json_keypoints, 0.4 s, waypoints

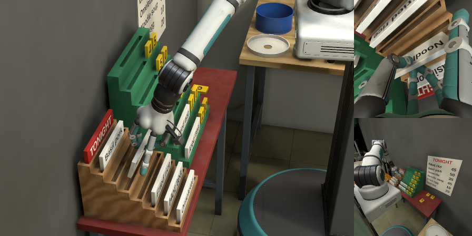R 575 515 189, 38 -4 -92, 92 -10 39, 11, tips 0 -13 146, 100 -33 140, 8 11 146, -7 11 147, -103 -33 137. Base. Camera 287 1773 1191, 12 -81 -58, -99 -14 -1
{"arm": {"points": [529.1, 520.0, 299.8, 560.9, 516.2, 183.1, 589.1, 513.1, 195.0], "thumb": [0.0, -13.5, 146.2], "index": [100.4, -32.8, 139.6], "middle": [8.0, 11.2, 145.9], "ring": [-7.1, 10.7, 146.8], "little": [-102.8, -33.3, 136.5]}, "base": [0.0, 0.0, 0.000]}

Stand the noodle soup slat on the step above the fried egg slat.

{"arm": {"points": [491.1, 432.0, 306.9, 527.0, 428.5, 192.0, 545.5, 426.5, 199.5], "thumb": [0.0, -7.6, 143.1], "index": [100.0, -32.9, 139.5], "middle": [6.6, 7.2, 144.8], "ring": [-6.0, 5.9, 144.5], "little": [-97.2, -31.5, 141.3]}, "base": [0.1, -0.1, 0.000]}
